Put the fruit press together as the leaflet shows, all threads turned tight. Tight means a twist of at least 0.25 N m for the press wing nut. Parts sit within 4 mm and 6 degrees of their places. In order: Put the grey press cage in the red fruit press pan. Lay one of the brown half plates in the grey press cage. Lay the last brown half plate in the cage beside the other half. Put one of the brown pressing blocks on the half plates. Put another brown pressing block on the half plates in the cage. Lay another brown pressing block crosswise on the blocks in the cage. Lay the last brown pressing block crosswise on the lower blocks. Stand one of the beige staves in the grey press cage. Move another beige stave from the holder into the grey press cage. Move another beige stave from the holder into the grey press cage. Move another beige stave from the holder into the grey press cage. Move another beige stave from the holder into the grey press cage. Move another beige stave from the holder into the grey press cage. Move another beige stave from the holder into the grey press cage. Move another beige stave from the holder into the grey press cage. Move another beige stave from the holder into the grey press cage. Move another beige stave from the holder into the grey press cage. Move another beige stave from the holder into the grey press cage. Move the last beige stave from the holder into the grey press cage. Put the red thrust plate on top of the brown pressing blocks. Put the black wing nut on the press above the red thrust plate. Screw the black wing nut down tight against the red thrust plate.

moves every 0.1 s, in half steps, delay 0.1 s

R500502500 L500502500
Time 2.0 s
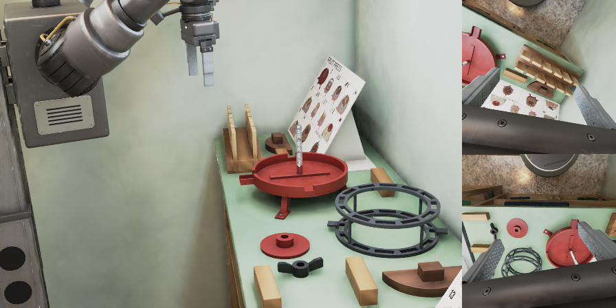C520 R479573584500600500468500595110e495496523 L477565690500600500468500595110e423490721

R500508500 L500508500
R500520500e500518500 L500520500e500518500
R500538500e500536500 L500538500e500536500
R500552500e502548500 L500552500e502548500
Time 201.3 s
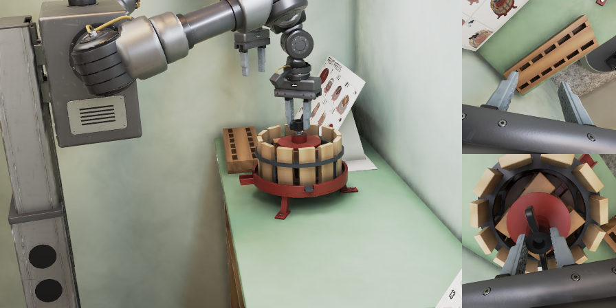C520 R537618630500600499413501549043e522529574 L512601719500600500428500430060e455513734

hold
R500498500
R500484500
R500470500
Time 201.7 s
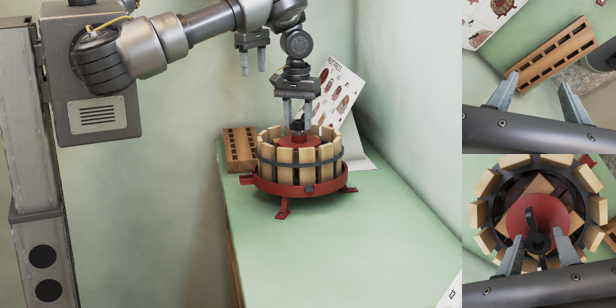C520 R537617630500600499413501549042e521528574 L512601719500600500428500430060e455513734

R503468499
R507476494502500501460
R522486486502500501460
R538494476500500500460
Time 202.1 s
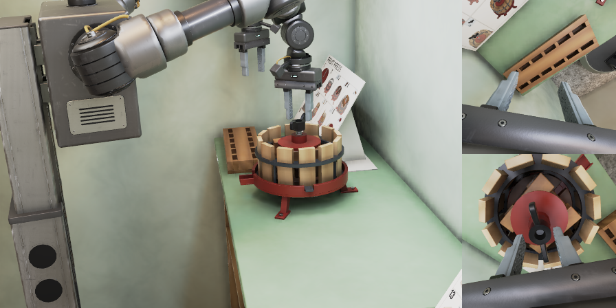C520 R538612629500600500413500549033e521525572 L512601719500600500428500430060e455513734

R543500469500500500467
R534504465
R512514466
R487524472e511504472
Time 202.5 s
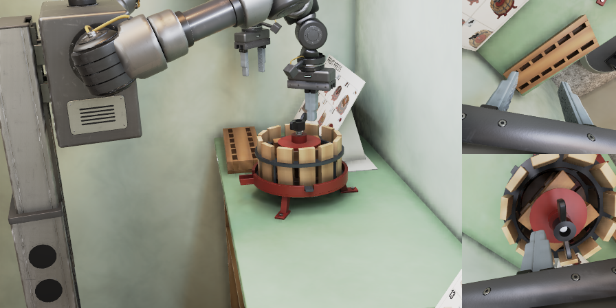C520 R545612622500600500413500549000e523525567 L512601719500600500428500430060e455513734

R465526479
R456522486
R444514496
R438508509
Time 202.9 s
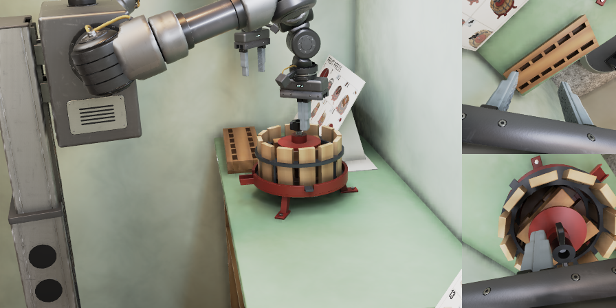C520 R536617619500600500413500549000e525527562 L512601719500600500428500430060e455513734

R440502529499500502500
R445502551
R467502571
R492504578e471504575
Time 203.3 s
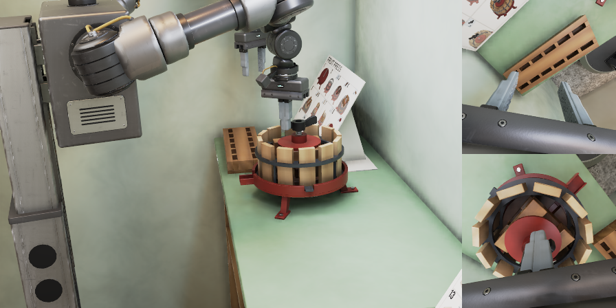C520 R527617628500600500413500549000e522528571 L512601719500600500428500430060e455513734

R524504571
R548502558
R569502532
R577504505
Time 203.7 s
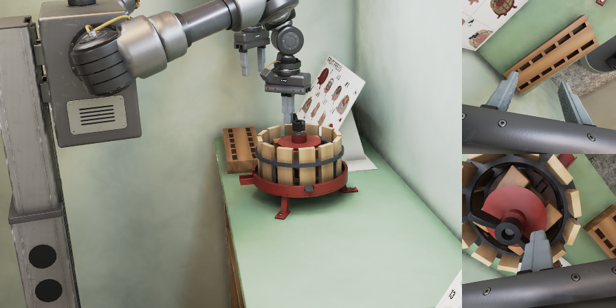C520 R535617640499600500413499549000e517530584 L512601719500600500428500430060e455513734

R572504474
R559502450
R537502431
R511502421e533484420
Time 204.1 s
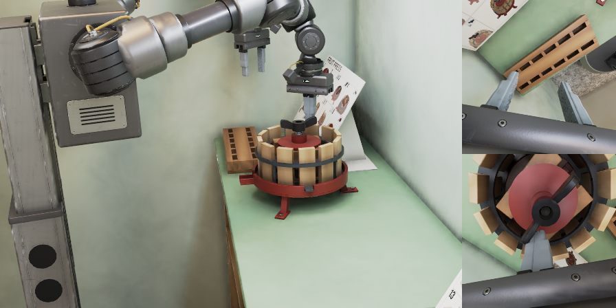C520 R546617632499600500413499549000e520530578 L512601719500600500428500430060e455513734

R478502425e528478416
R452502438
R430502465
R425502491
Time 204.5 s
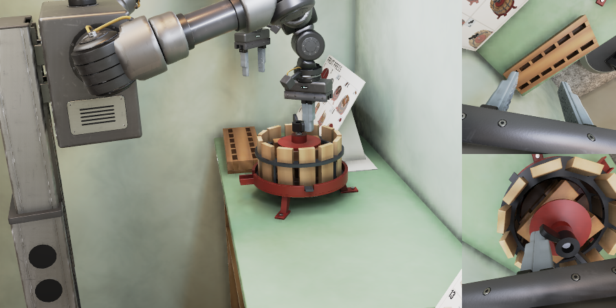C520 R539618620500600500413500549000e525527564 L512601719500600500428500430060e455513734

R425502522
R438504548
R461504568
R488504576e471500575
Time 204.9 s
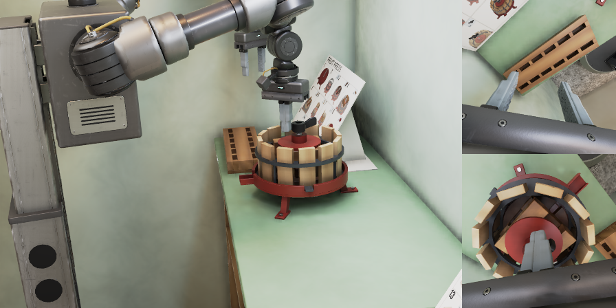C520 R527618628500600500413500549000e523528570 L512601719500600500428500430060e455513734

R519502573e470504572
R544502562e471510566
R564504537
R576504512
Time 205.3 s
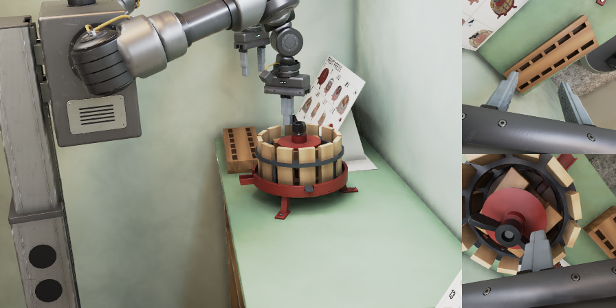C520 R534618640499600500413499549000e517530584 L512601719500600500428500430060e455513734

R576502480
R565502455
R542502443
R520502443
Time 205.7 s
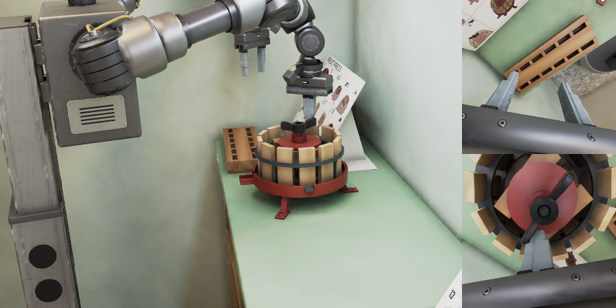C520 R546618633499600500413499549000e519531580 L512601719500600500428500430060e455513734

R503502455
R495502469
R493502486
hold
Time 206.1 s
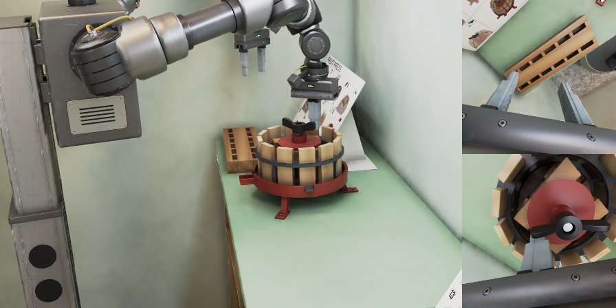C520 R546618627500600500413500549000e522530573 L512601719500600500428500430060e455513734

hold
R492502485
R483502470
R467502462e512486455
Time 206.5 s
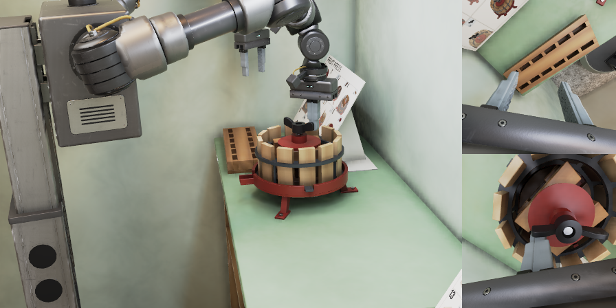C520 R545619624500600500413500549000e523529569 L512601720500600500428500430060e455513734

R453502464e510484456
R436502481
R428502502
R431502529
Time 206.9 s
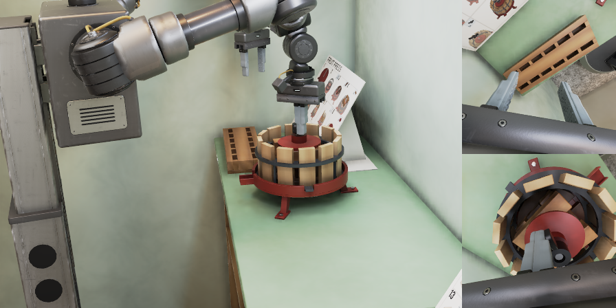C520 R534619620500600500413500549000e525527563 L512601719500600500428500430060e455513734

R444504553
R470504570
R494504574
R525504569
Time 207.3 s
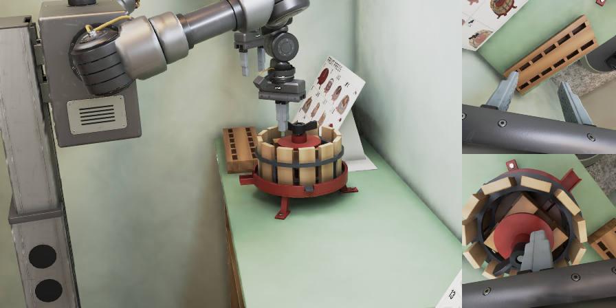C520 R527619632500600500413500549000e521529575 L512601719500600500428500430060e455513734

R546502557
R565502535e477504544
R574502508
R572502479
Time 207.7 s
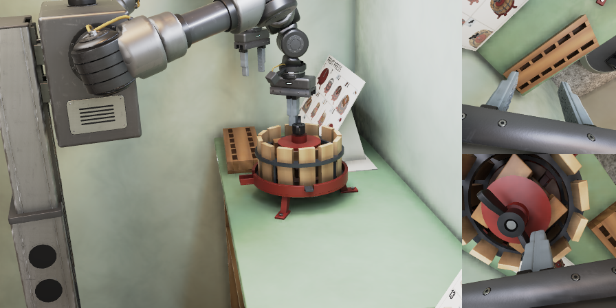C520 R538619640499600500413499549000e516531585 L512601719500600500428500430060e455513734

R561504456
R541504435
R518504424
R487502428
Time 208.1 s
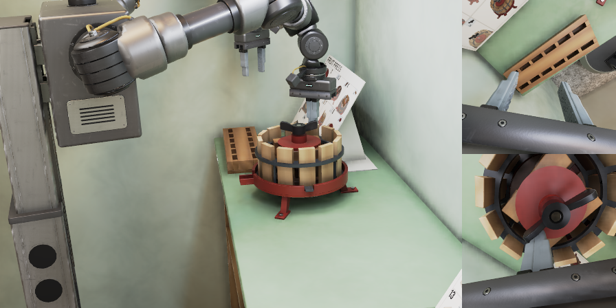C520 R547620629499600500413499549000e521530576 L512601719500600500428500430060e455513734

R462502436
R439500456
R426502479e506486468
R425502509
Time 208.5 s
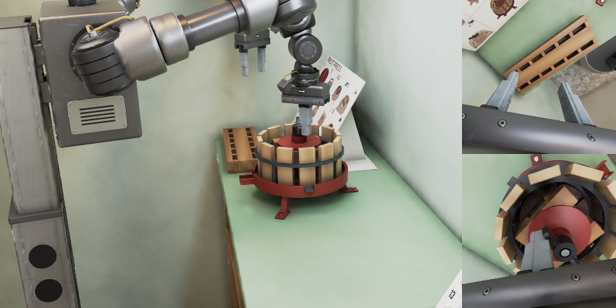C520 R536620620500600501413500549000e525528563 L512601719500600500428500430060e455513734

R434502533
R451504557
R471504571
R501504573
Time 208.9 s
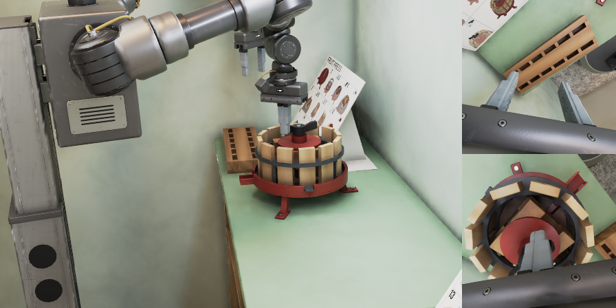C520 R526620629500600500413500549000e522528572 L512601719500600500428500430060e455513734

R525502569
R547502551
R557502533
R556502513
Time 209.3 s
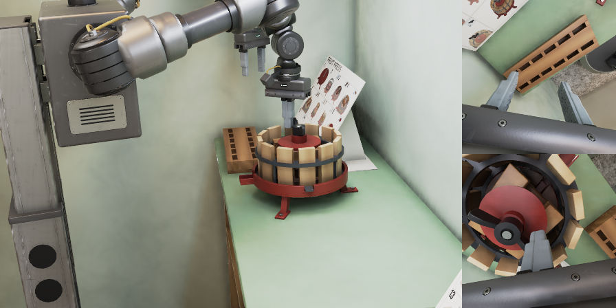C520 R534620640499600500413499549000e517531584 L512601719500600500428500430060e455513734

R545502499
R532502488
R524502487
R521502488
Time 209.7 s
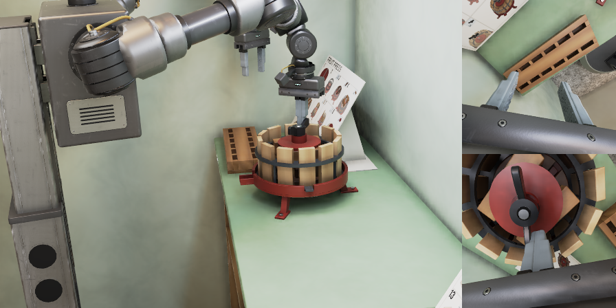C520 R540620640499600500413499549000e517533585 L512601719500600500428500430060e455513734

R521502488
R519502489
hold
hold
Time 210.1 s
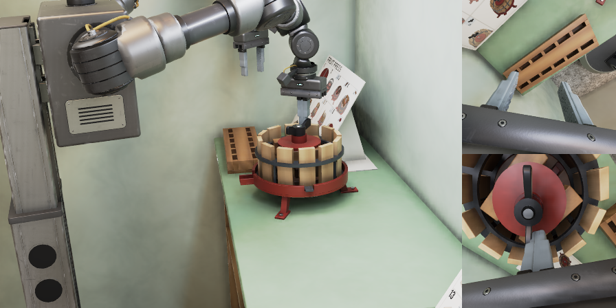C520 R541620639498600500413498549000e517533585 L511601719500600500428500430060e455513734

R500500500
R488494507e493486506
R488466507e489468506
R489440499e489452495
